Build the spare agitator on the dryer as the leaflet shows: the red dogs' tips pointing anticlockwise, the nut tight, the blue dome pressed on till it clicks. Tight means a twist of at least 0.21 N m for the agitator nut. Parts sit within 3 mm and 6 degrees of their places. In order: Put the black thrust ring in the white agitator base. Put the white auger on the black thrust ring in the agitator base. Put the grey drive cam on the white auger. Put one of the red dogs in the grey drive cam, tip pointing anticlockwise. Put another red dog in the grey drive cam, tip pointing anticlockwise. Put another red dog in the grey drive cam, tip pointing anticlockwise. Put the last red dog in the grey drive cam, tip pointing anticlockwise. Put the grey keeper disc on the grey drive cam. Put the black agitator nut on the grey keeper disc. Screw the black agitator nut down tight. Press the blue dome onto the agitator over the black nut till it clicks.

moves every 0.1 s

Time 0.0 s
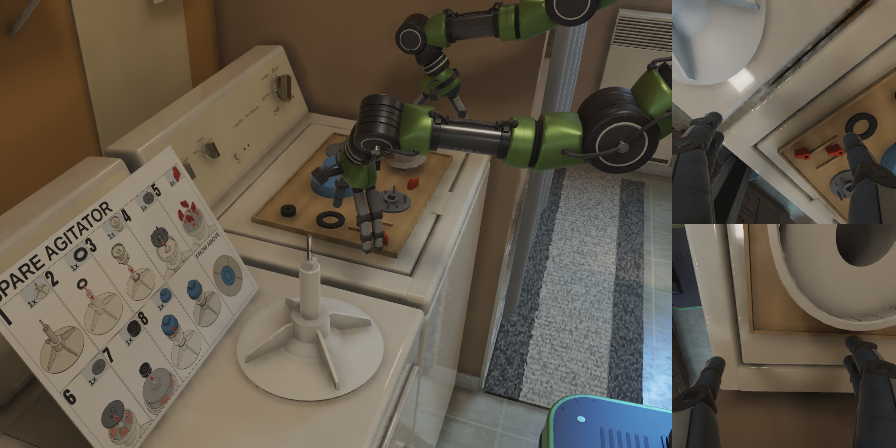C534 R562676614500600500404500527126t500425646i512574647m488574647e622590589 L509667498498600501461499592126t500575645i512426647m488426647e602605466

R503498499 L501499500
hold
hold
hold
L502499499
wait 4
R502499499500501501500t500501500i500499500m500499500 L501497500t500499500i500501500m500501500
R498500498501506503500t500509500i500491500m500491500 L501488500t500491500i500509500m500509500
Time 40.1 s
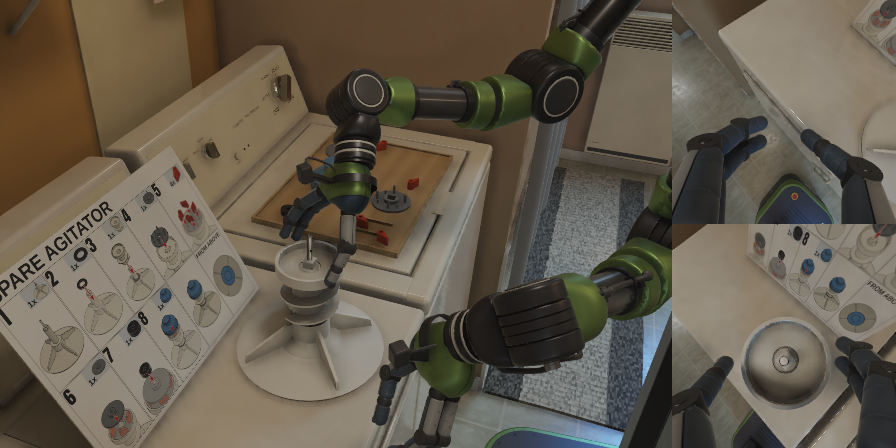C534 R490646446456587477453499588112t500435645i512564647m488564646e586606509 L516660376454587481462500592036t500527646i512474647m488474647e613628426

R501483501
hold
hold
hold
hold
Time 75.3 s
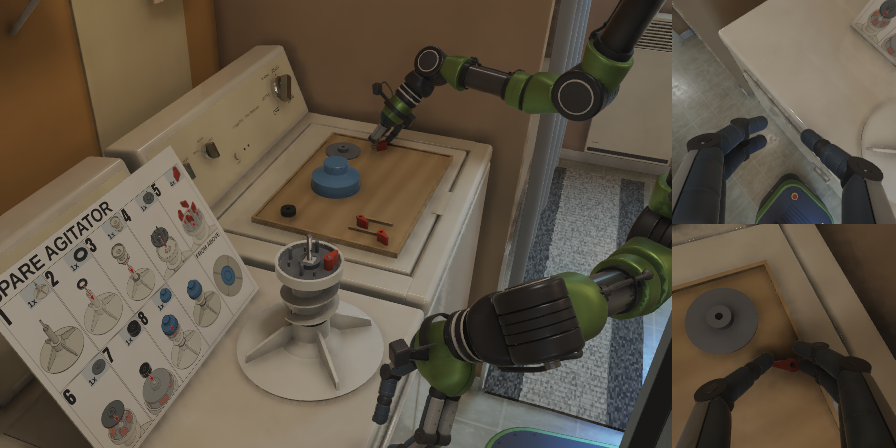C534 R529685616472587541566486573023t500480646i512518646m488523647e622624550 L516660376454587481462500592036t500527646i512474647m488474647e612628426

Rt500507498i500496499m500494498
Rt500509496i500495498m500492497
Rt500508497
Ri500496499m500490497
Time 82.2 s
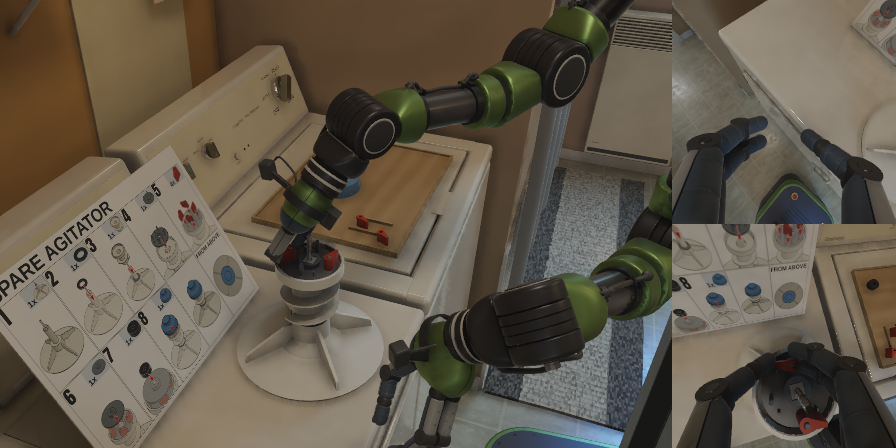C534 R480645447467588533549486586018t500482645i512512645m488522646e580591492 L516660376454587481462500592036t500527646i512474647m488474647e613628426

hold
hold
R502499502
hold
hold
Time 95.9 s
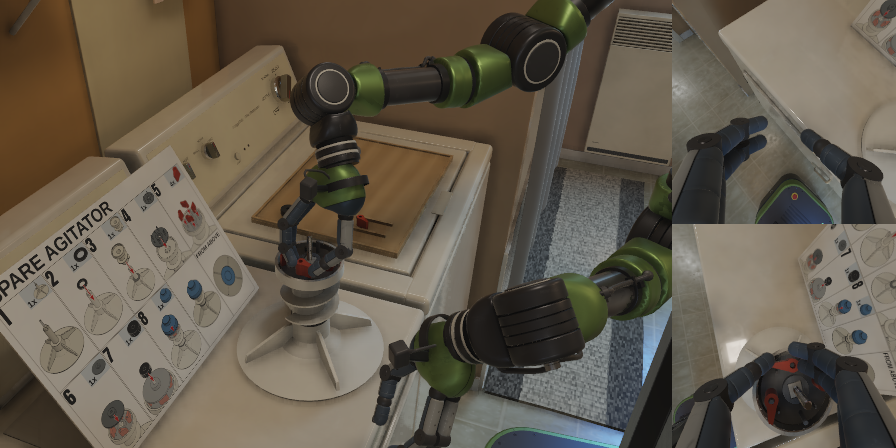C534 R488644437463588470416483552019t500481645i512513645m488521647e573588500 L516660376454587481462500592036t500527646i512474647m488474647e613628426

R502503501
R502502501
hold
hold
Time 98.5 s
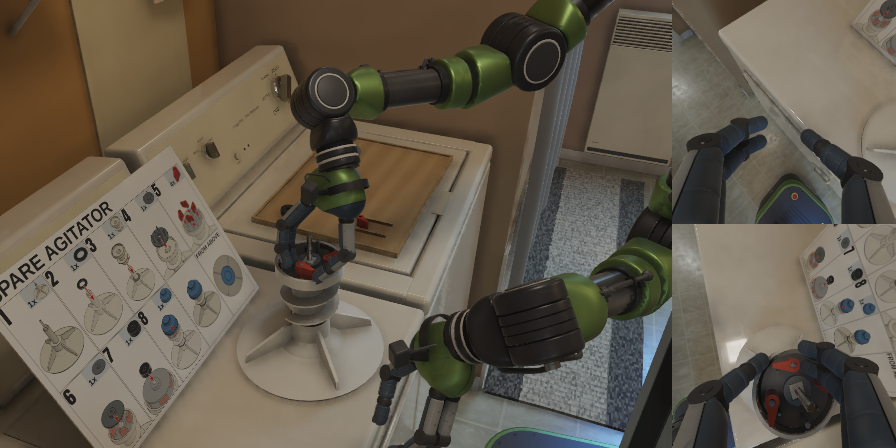C534 R488645437463588469416483552032t500475646i512523646m488524647e573588500 L516660376454587481462500592036t500527646i512474647m488474647e613628426

R501477503500499500500
R496464512503495502500
R489459524506490504500
R481463541510482508500
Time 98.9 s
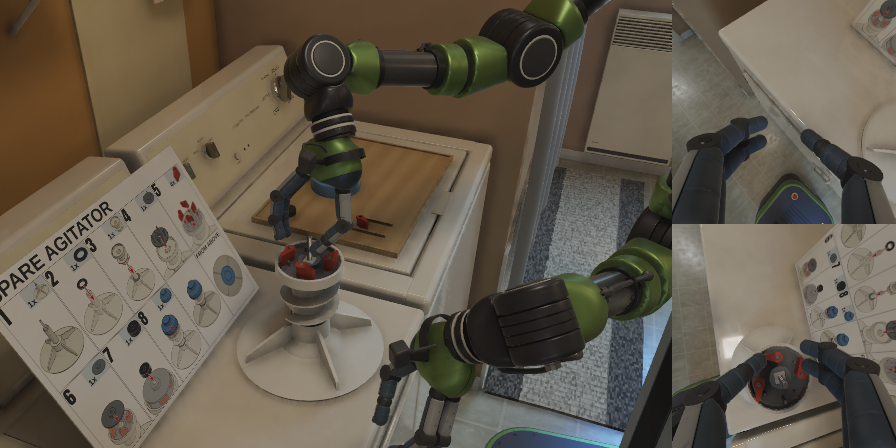C534 R486633441463588470413478544037t500472646i512526647m488526647e571587501 L516660376454587481462500592036t500527646i512474647m488474647e613628426

R477476554515475511500
R479499561519470513500
R484521563521468514500
R492536562523466515500
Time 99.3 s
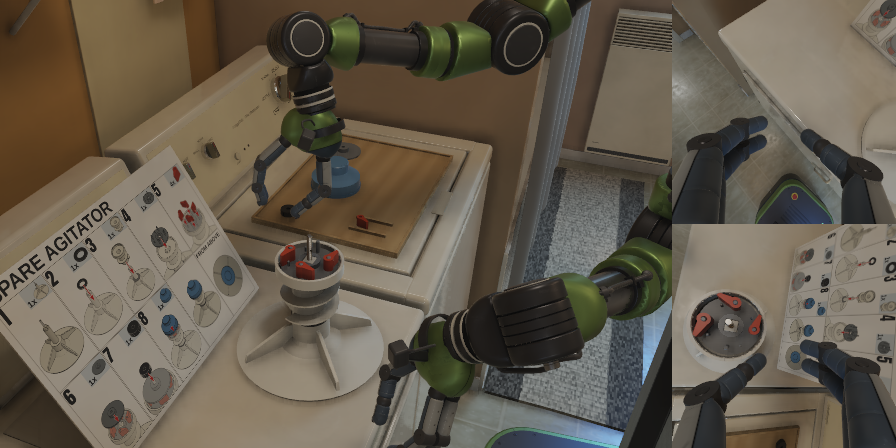C534 R478634462458588475409458505037t500472646i512526647m488526647e567583505 L516660376454587481462500592036t500527646i512474647m488474647e613628426

R499543561525464515500
R508544560527463513500
R514543559528462511500
R519540557529461509500
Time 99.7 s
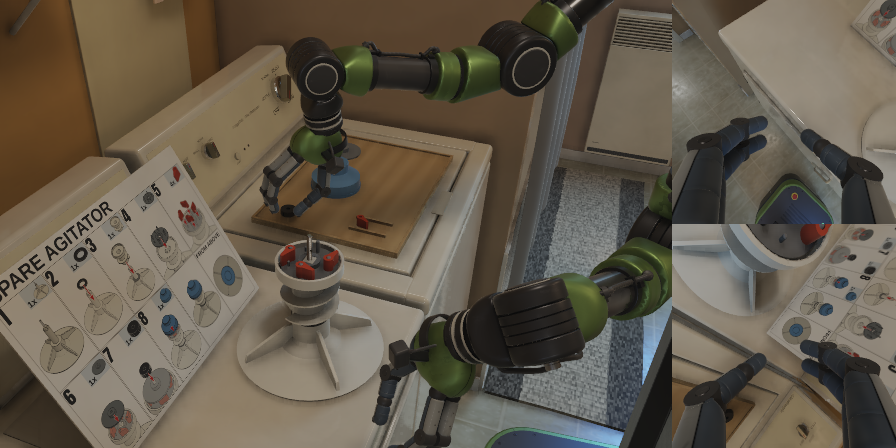C534 R480649483454587482426452453037t500472646i512526647m488526647e574594510 L516660376454587481462500592036t500527646i512474647m488474647e613628426

R523536555529460507500
R526532552529460504500
R528529550528460501500
R530525547527459497500
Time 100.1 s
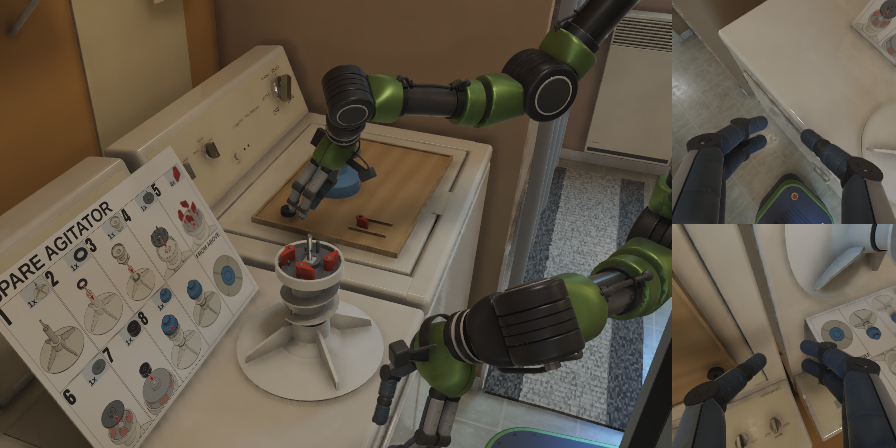C534 R488660501458590490462472412037t500472646i512526647m488526647e587608515 L516660376454587481462500592036t500527646i512474647m488474647e613628426

R531522544526459493500
R531518541525460489500
R530515539523461485500
R529512536521462479500
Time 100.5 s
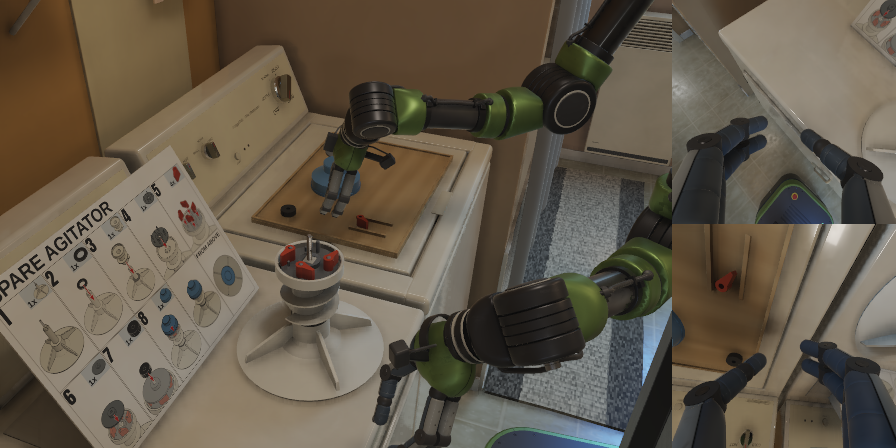C534 R499666515474597500507502400037t500472646i512526647m488526647e598616520 L516660376454587481462500592036t500527646i512474647m488474647e612628426

R528511533518463475500
R525509530515465470500
R523508527513468467500
R520506524510472465500
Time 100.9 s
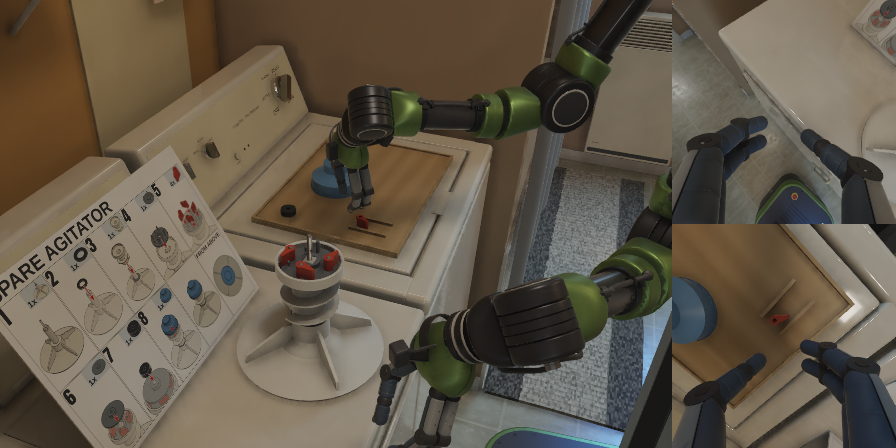C534 R508670525508599513549508413037t500472646i512526647m488526647e598616522 L516660376454587481462500592036t500527646i512474647m488474647e612628426

R519506521507475465500
R516506517505479468500
R513507514503484473500
R509510510502490482500
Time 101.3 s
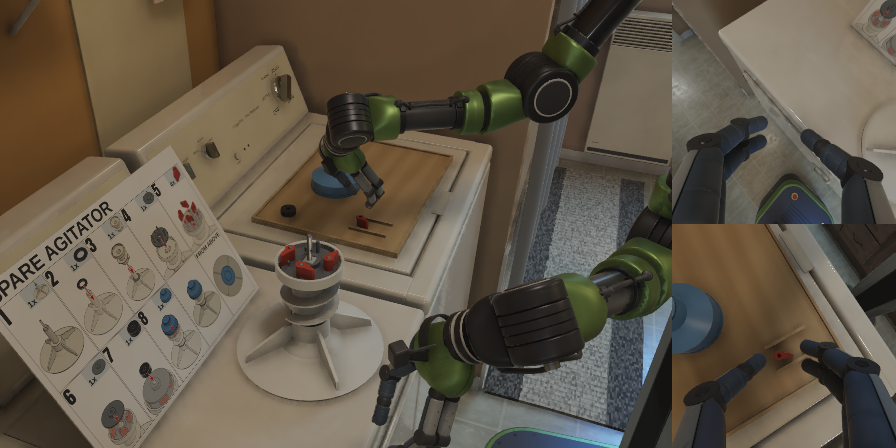C534 R514672531539589524568490428037t500472646i512526647m488526647e590611522 L516660376454587481462500592036t500527646i512474647m488474647e612628426

R506512506501495490500
R503510502500498496500
hold
hold
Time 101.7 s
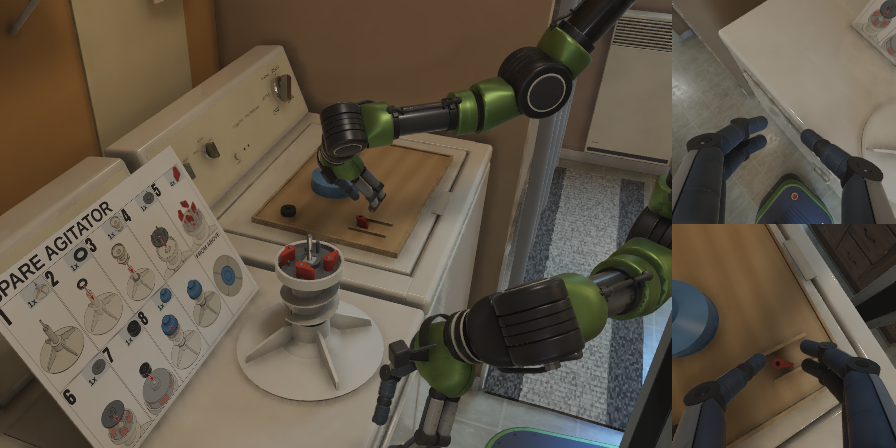C534 R515675532543586526570486430037t500472646i512526647m488526647e587609522 L516660376454587481462500592036t500527646i512474647m488474647e613628426

hold
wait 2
R501506500500499500500
R501513500500498500500
R501518500
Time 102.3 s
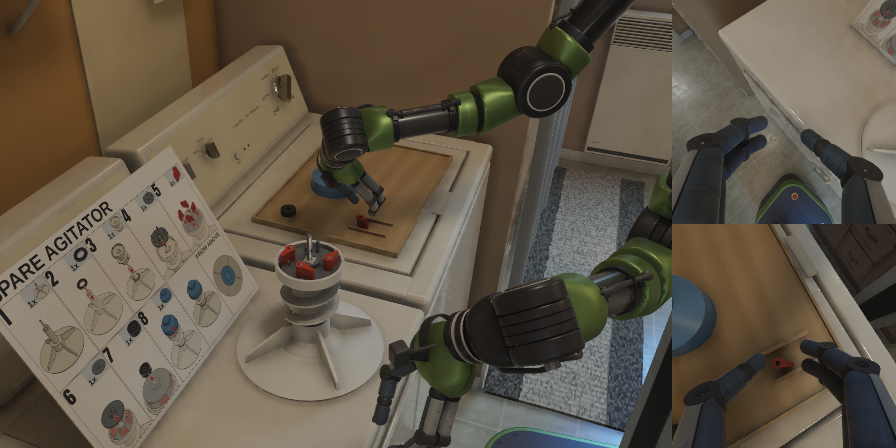C534 R515678531543586526570486430037t500472646i512526647m488526647e586609521 L516660376454587481462500592036t500527646i512474647m488474647e613628426

R501520500
R501518500499499501500
R501514501
R501508501
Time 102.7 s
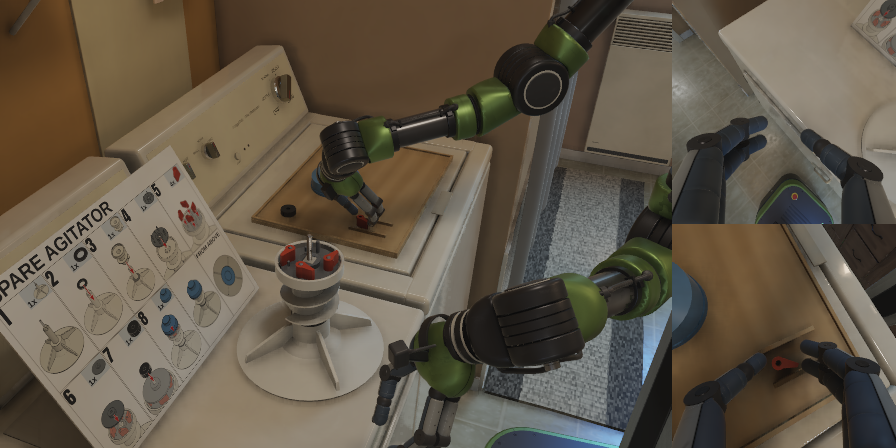C534 R514684531542587526571486431037t500472646i512526647m488526647e585608521 L516660376454587481462500592036t500527646i512474647m488474647e613628426

R502503501500500500500
hold
hold
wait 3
R500499501
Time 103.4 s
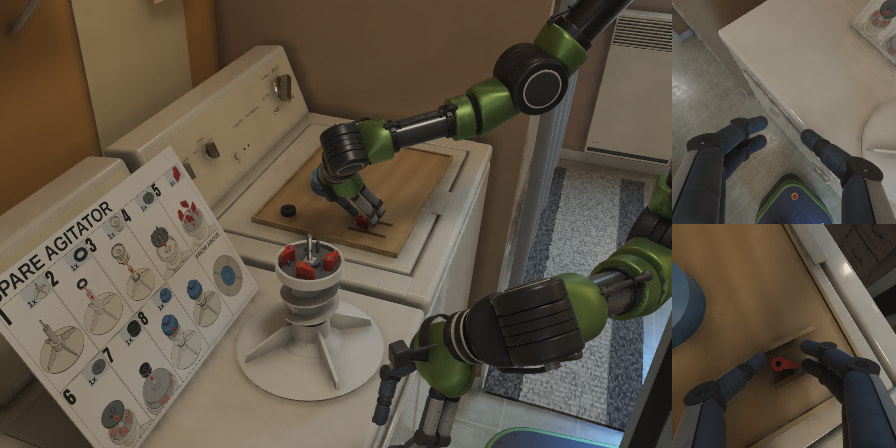C534 R515685531543587526571486431037t500472646i512526647m488526647e584607521 L516660376454587481462500592036t500527646i512474647m488474647e613628426

hold
hold
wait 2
Rt500509500i500494500m500494500
Rt500511500
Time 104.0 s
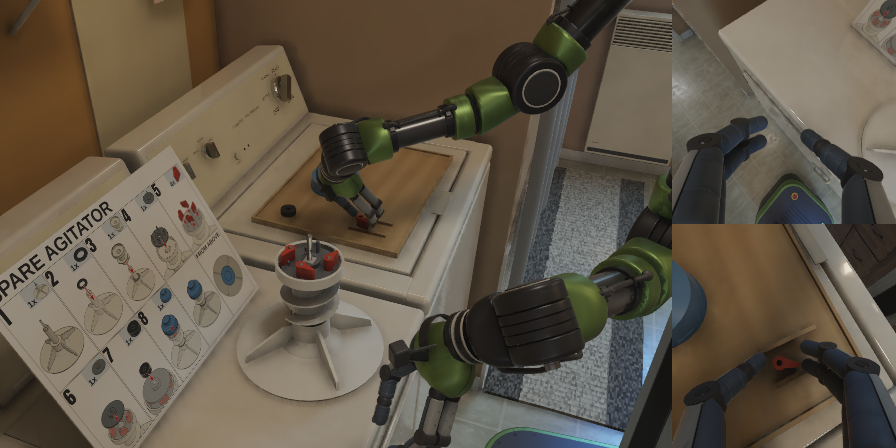C534 R514685531543587526571486431035t500474646i512525647m488525647e584607521 L516660376454587481462500592036t500527646i512474647m488474647e613628426

Rt500505500i500494500m500494500
Rt500505500i500494500m500494500
Rt500503499i500498499m500496499
Rt500507497i500497498m500495498
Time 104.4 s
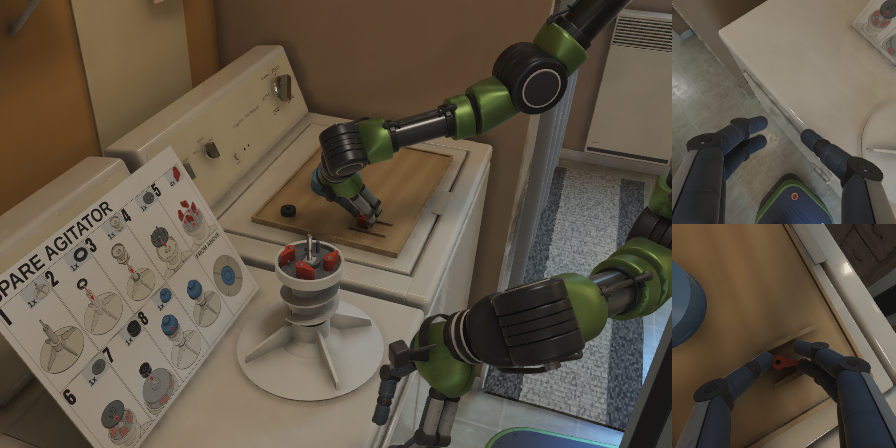C534 R514685531543587526571486431023t500480646i512518647m488522648e584607521 L516660376454587481462500592036t500527646i512474647m488474647e613628426

Rt500509496i500496498m500493497
Rm500492497
Rt500506498i500496499m500489497
hold
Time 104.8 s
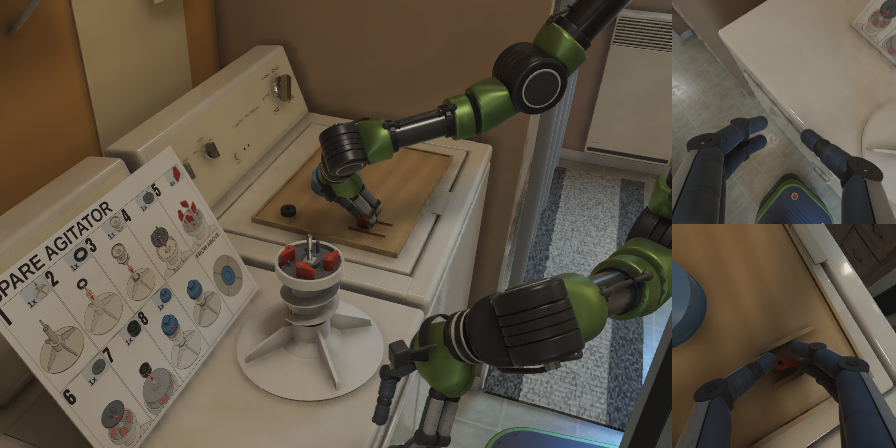C534 R514685531543587526571486431019t500483644i512514645m488523647e584607521 L516660376454587481462500592036t500527646i512474647m488474647e613628426

Rt500505499
hold
hold
R502488500
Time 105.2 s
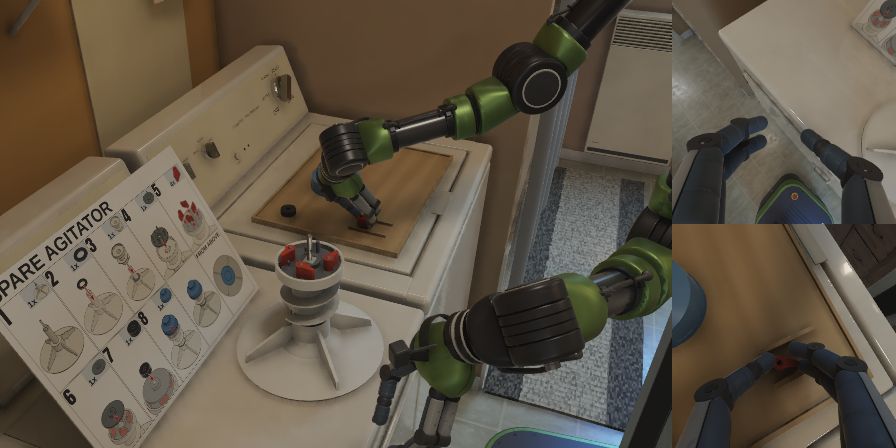C534 R514685531543587526571486431019t500482645i512513645m488522647e584607521 L516660376454587481462500592036t500527646i512474647m488474647e613628426

R501478499500501502500
R499472494499506512500
R498473489497512522500
R497476484495518531500
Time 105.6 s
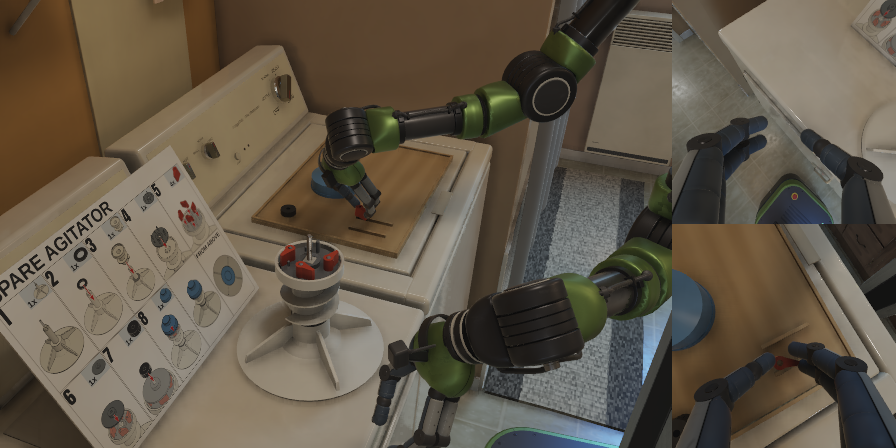C534 R513677529533591523568493427019t500482645i512513645m488522647e591612522 L516660376454587481462500592036t500527646i512474647m488474647e613628426

R496479481493523536500
R494482477490527538500
R492484474488529536500
R490484472485532532500
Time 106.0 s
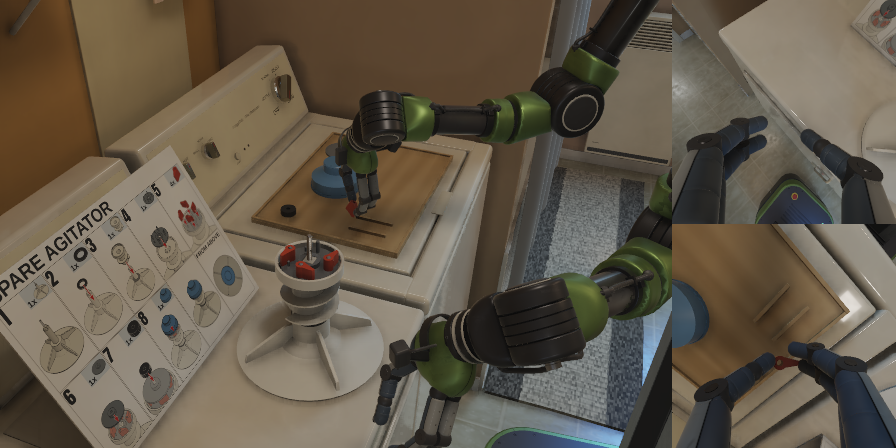C534 R510671521495600509542510410019t500482645i512513645m488522647e604619523 L516660376454587481462500592036t500527646i512474647m488474647e612628426

R488484469483535528500
R485482466480537524500
R484482464478538520500
R483481463475539516500
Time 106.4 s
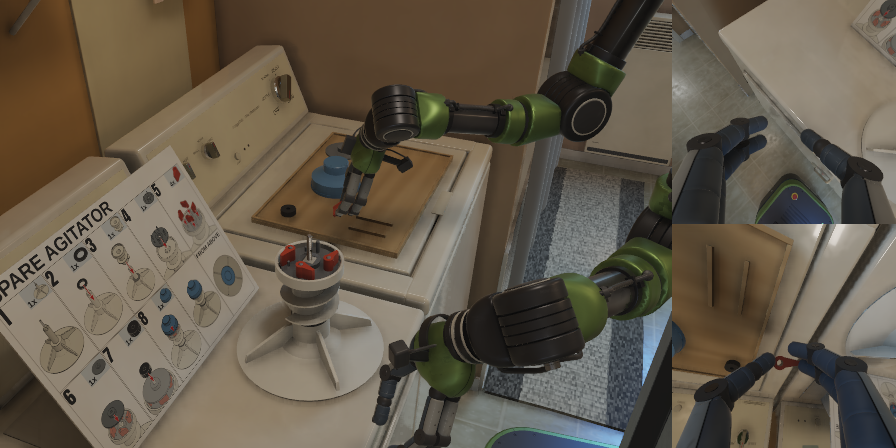C534 R504665509466594496499495400019t500482645i512513645m488522647e605620521 L516660376454587481462500592036t500527646i512474647m488474647e612628426

R482480462474539512500
R482480461472539508500
R482479460471538504500
R483477460470538502500
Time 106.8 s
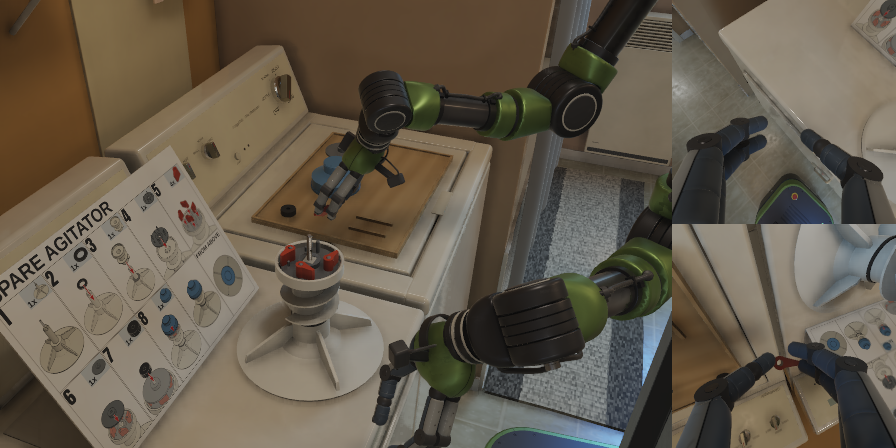C534 R497658495450586487457462418019t500482645i512513645m488522647e598616517 L516660376454587481462500592036t500527646i512474647m488474647e612628426

R483476459469537499500
R485474459468537497500
R486473459467536494500
R489470459467535491500
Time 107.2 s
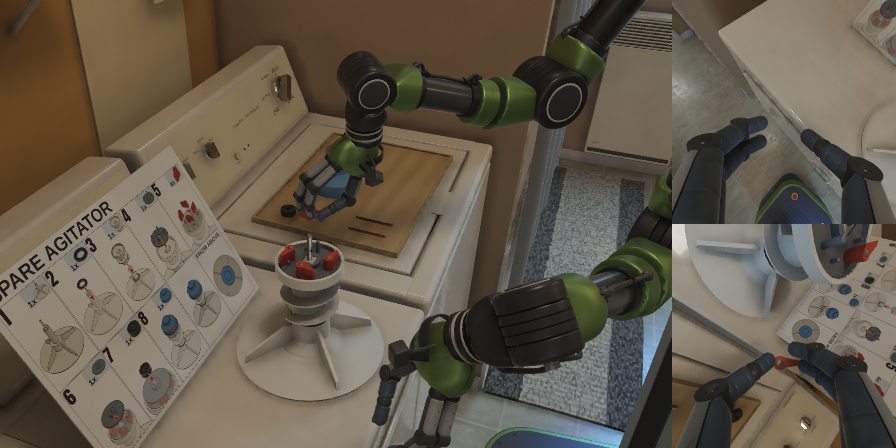C534 R491650480444580480428441464019t500482645i512513645m488522647e590610514 L516660376454587481462500592036t500527646i512474647m488474647e613628426

R491468459467534488500
R495466459468533485500
R500464459469531481500
R506463461473527475500m500488496
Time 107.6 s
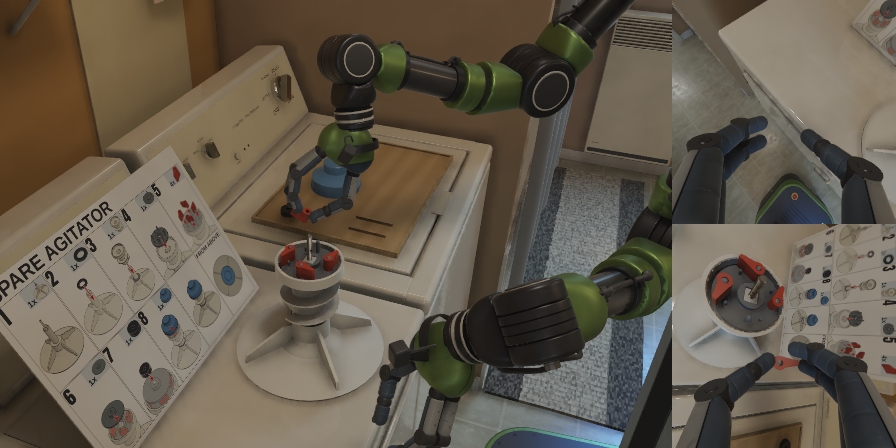C534 R488638465447580472415450518019t500482645i512513645m488522647e583604512 L516660376454587481462500592036t500527646i512474647m488474647e613628426

R511466465478521472500
R511483475485514476500
R509502485490508483500
R506515493495504491500
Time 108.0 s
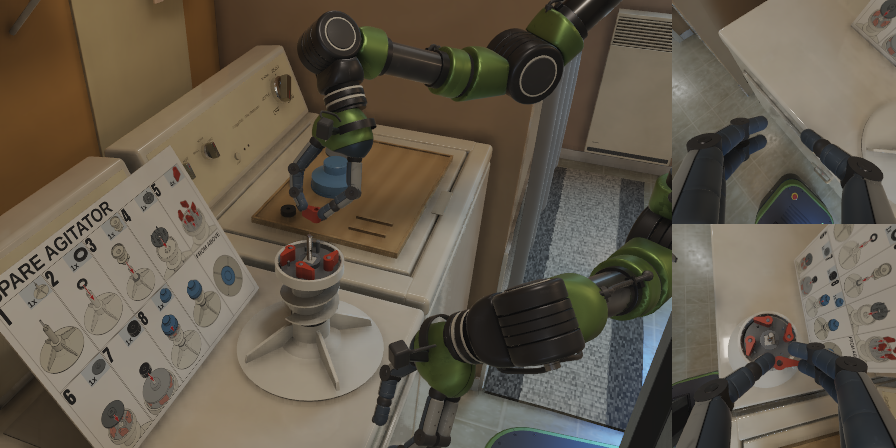C534 R492632455465586464412482543019t500482645i512513645m488522647e576597510 L516660376454587481462500592036t500527646i512474647m488474647e613628426

R504517498
R502512500499500499500
hold
hold
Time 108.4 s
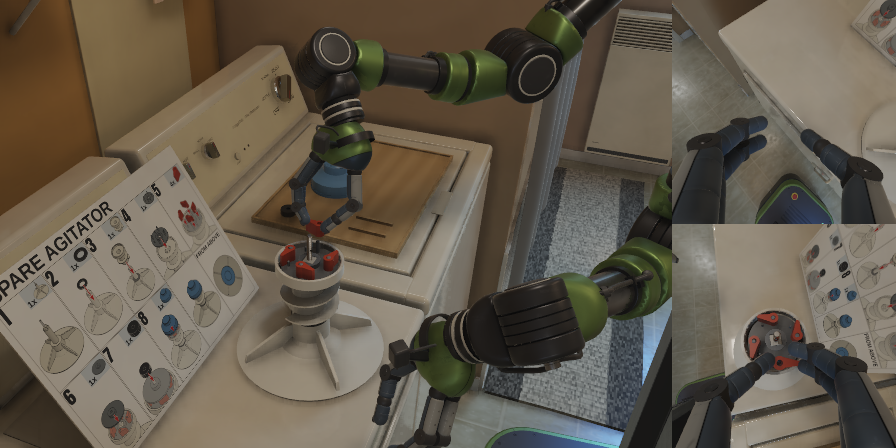C534 R492637454467587462412486545019t500482645i512513645m488522647e576597510 L516660376454587481462500592036t500527646i512474647m488474647e613628426

hold
hold
R502500501500502501500
R502502500501505502500
R502504500501506502500
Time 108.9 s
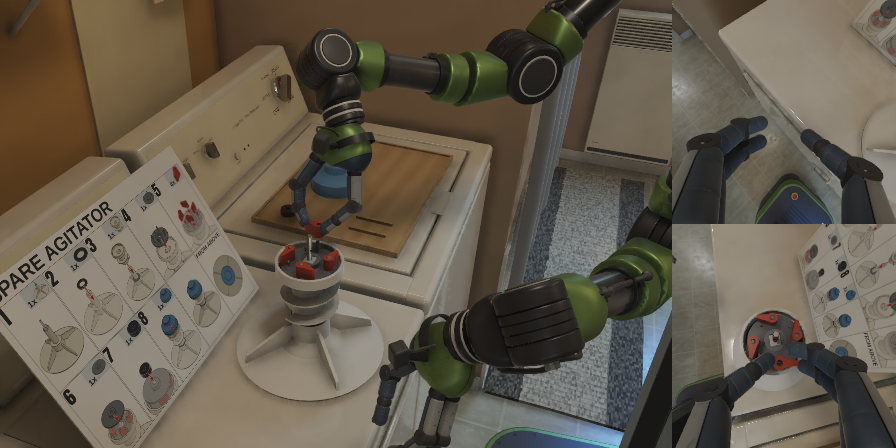C534 R492637454466586463413485547019t500482645i512513645m488522647e577598510 L516660376454587481462500592036t500527646i512474647m488474647e613628426

R501505500501506502500
R501505500501505502500
R501505500501504501500
R502506501
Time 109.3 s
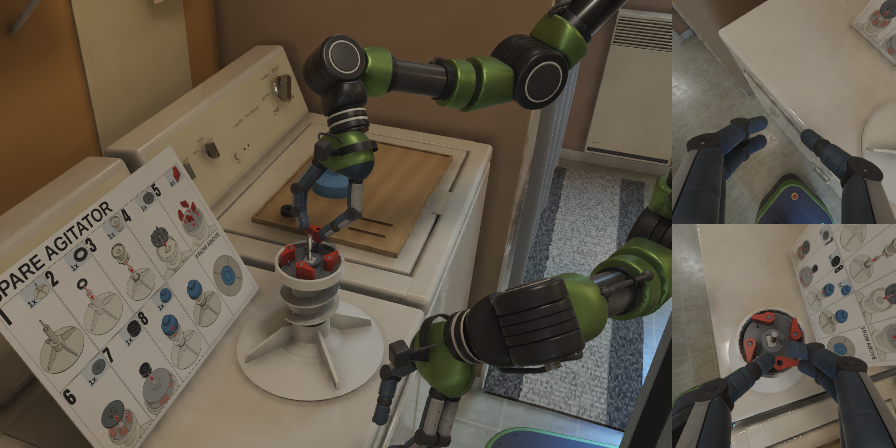C534 R492639453462586467416483552019t500482645i512513645m488522647e579600510 L516660376454587481462500592036t500527646i512474647m488474647e613628426

R502506501
R502506501
R501506501
R501506501500499501500
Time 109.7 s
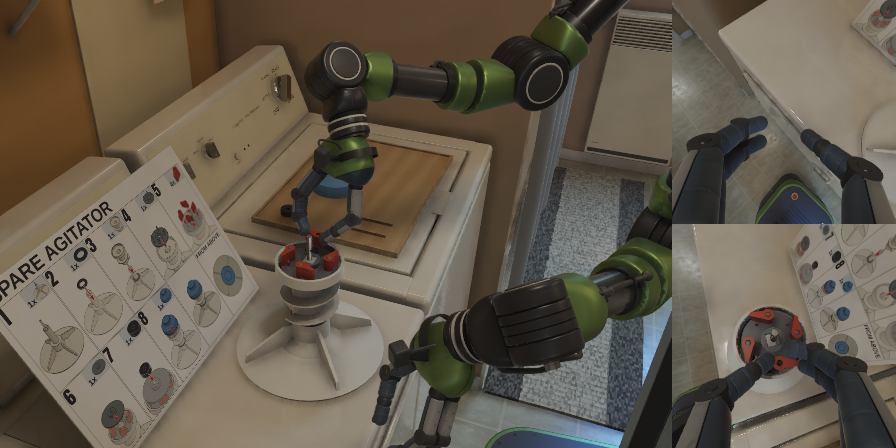C534 R492642454462586467417483552019t500482645i512513645m488522647e580600510 L516660376454587481462500592036t500527646i512474647m488474647e613628426

R501505501500498501500
R501505501500498500500
R501505501500498500500
R501504501
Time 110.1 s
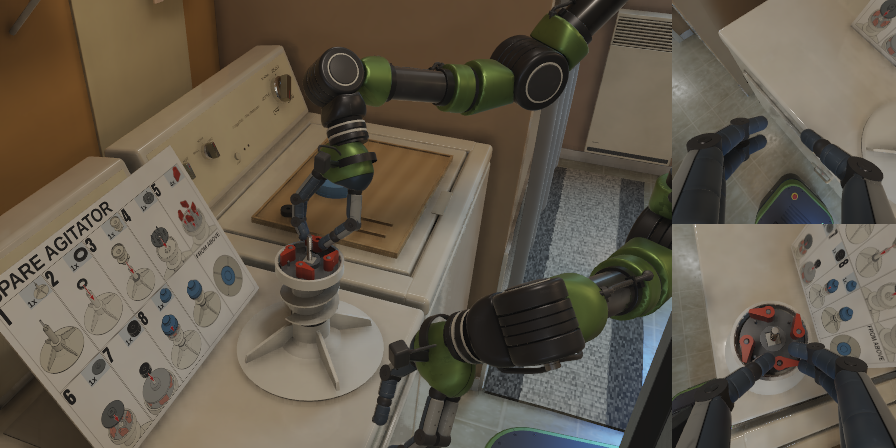C534 R492644454462586467415483551019t500482645i512513645m488522647e579600510 L516660376454587481462500592036t500527646i512474647m488474647e613628426

hold
R501500501
hold
hold
Rt500503499m500494498
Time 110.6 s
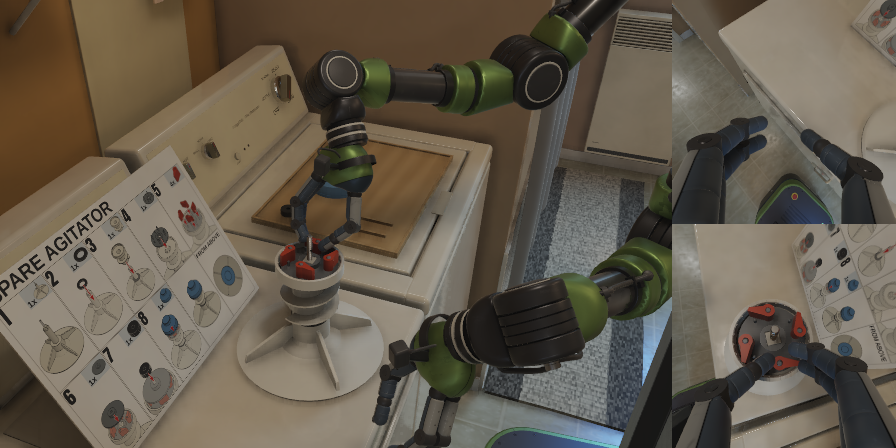C534 R492645454462586466415483550019t500482645i512513645m488522647e579600510 L516660376454587481462500592036t500527646i512474647m488474647e613628426

Rt500501500m500499500
Rt500498500i500502500m500502500
Rt500497500i500503500m500503500
Rt500496500i500505500m500503500
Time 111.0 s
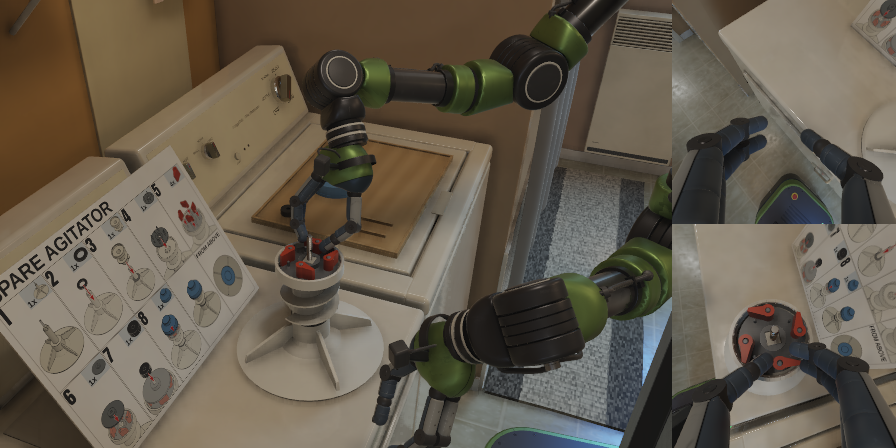C534 R492645454462586466415483550023t500479645i512515644m488525647e579600510 L516660376454587481462500592036t500527646i512474647m488474647e613628426

Rm500503500
Rt500497500i500506501m500500499
Ri500506501m500498499
Rt500498500i500505502m500498500
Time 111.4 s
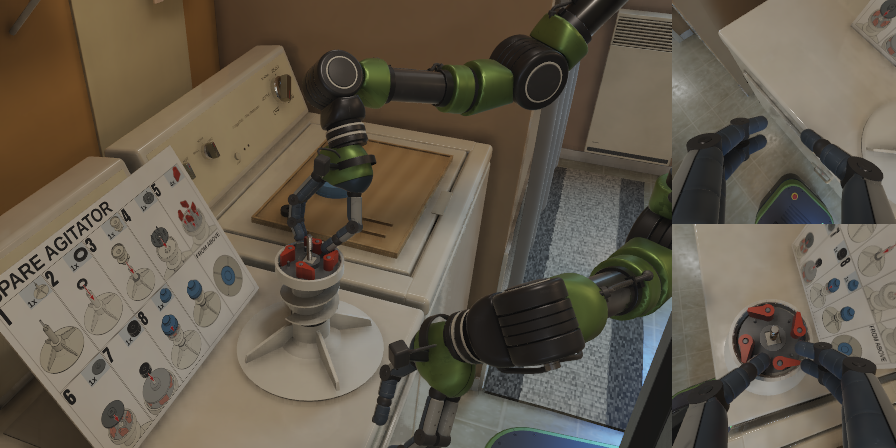C534 R492645454462586466415483550030t500476645i512521645m488525646e579600510 L516660376454587481462500592036t500527646i512474647m488474647e613628426

Ri500504501
Ri500502501
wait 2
R502489501t500498500i500503500m500502500
R502480503500501500500
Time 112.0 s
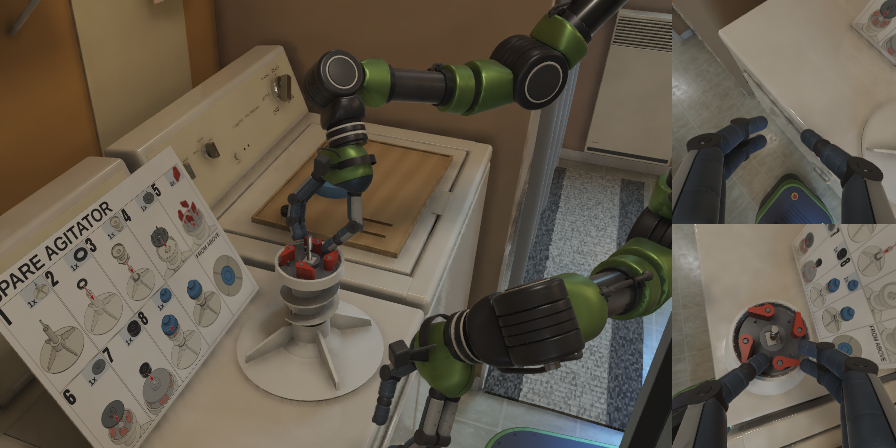C534 R492644454462586466415483550033t500475645i512524647m488525647e579600510 L516660376454587481462500592036t500527646i512474647m488474647e613628426

R504477517499507499500i500502500
R506482534499515498500
R509492552498523497500
R510500562497528497500
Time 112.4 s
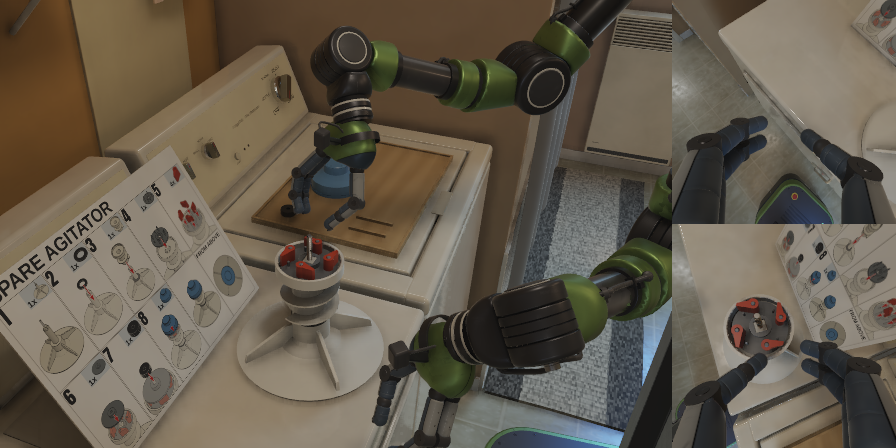C534 R493638463459587471423485562036t500473645i512526646m488526647e583605515 L516660376454587481462500592036t500527646i512474647m488474647e613628426

R511507569496530497500
R510510570495531497500
R510513570494531497500
R509514569494531497500
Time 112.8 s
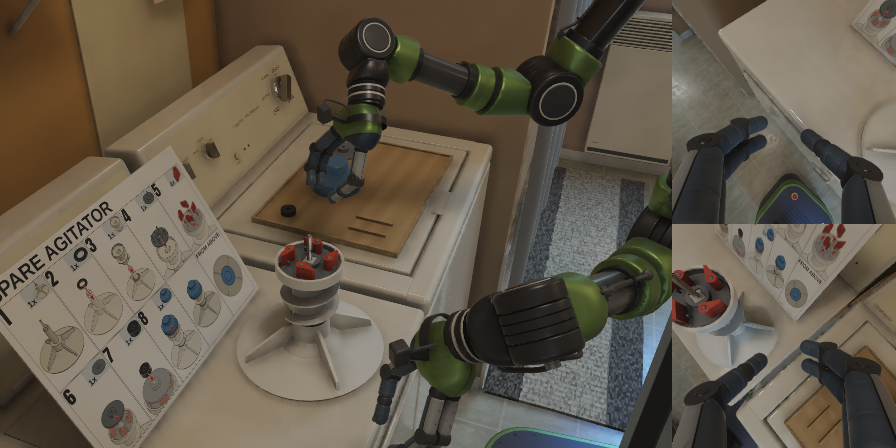C534 R496641487454587482451492587036t500473645i512526646m488526647e595615525 L516660376454587481462500592036t500527646i512474647m488474647e613628426

R508515570493531497500
R508516570493531498500
R508517570492531498500
R508517570492531498500
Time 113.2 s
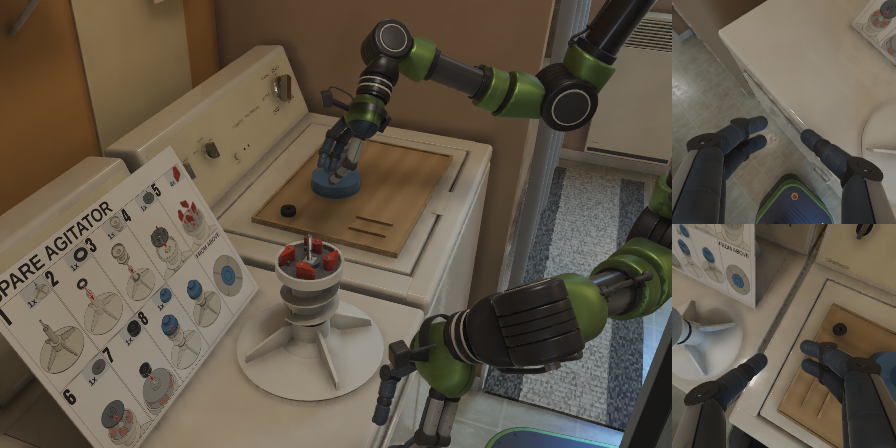C534 R498647512452588492486501599036t500473645i512526646m488526647e606621533 L516660376454587481462500592036t500527646i512474647m488474647e612628426

R508517570492531499500
R508517570492530499500
R508517569491530499500
R507516569491530498500
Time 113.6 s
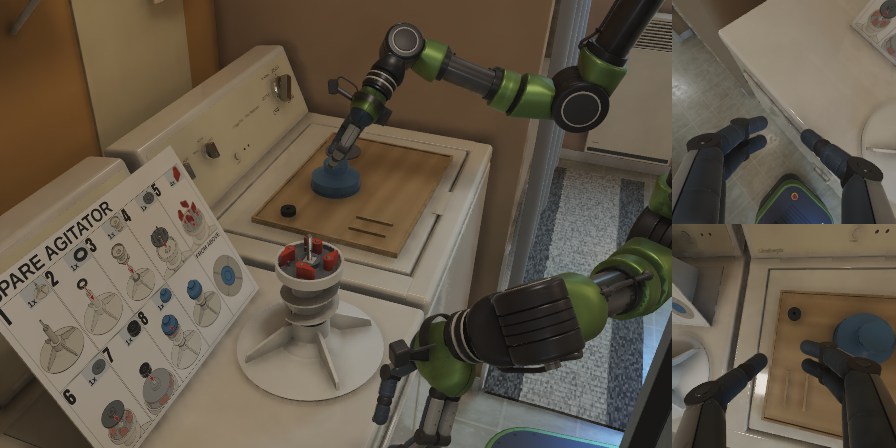C534 R501653536453588500522512597036t500473645i512526646m488526647e614624538 L516660376454587481462500592036t500527646i512474647m488474647e612628426

R507517569491530498500
R506517570491530497500
R506518570491531497500
R506518570491531495500
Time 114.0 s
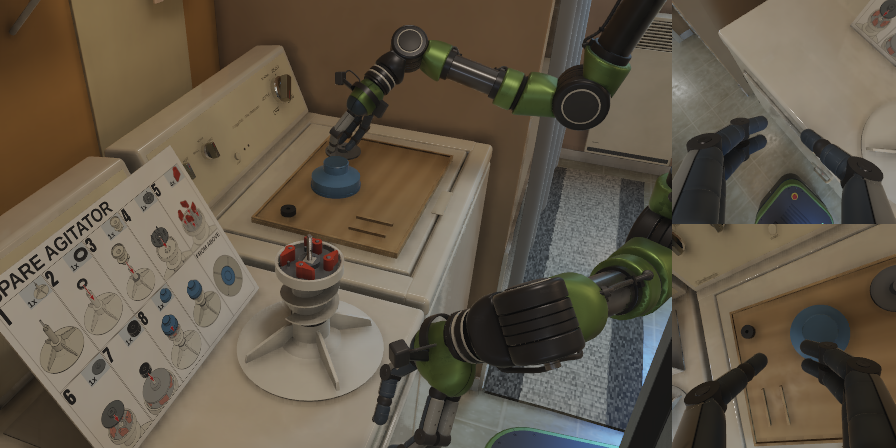C534 R503659561457590506556521580036t500473645i512526646m488526647e617624542 L516660376454587481462500592036t500527646i512474647m488474647e612628426

R506517569491531494500
R505517569490531492500
R504517570490531490500
R504517570490530487500
